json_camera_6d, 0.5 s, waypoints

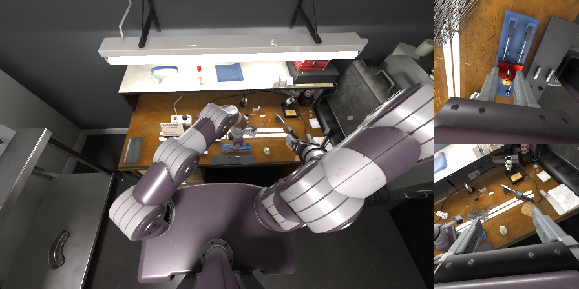R 354 -16 680, 15 -39 91, 96 26 -4, 94. L 105 -1 933, -1 47 88, 10 88 -47, 31. Base. Camera 869, 0 -47 -88
{"right": {"position": [0.354, -0.016, 0.680], "rotation": [0.220, -0.883, -0.414, 0.964, 0.261, -0.044], "gripper": 0.094}, "left": {"position": [0.105, -0.001, 0.933], "rotation": [0.995, -0.082, 0.051, 0.096, 0.877, -0.470], "gripper": 0.031}, "base": [0.000, 0.000, 0.000]}

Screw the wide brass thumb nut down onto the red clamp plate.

{"right": {"position": [0.354, -0.016, 0.680], "rotation": [0.220, -0.883, -0.414, 0.964, 0.261, -0.044], "gripper": 0.094}, "left": {"position": [0.105, 0.000, 0.932], "rotation": [0.829, -0.490, 0.271, 0.560, 0.736, -0.381], "gripper": 0.031}, "base": [0.000, 0.000, 0.000]}
